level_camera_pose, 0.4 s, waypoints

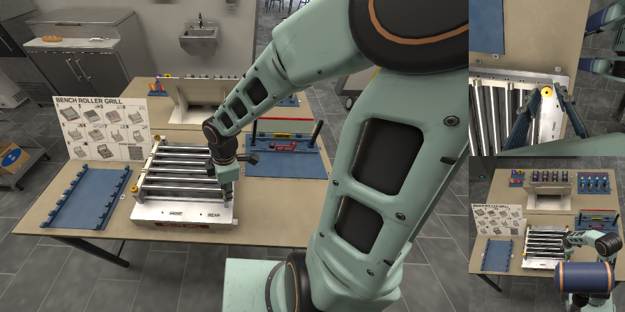R -29 557 317, 0 100 0, 31 1 -95, 38. Base. Head 3 50. Camera 716, 0 76 65, 100 0 0
R493639329500600500531501405038 B500500500 E500500

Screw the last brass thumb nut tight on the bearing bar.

R493639329500600500596500472038
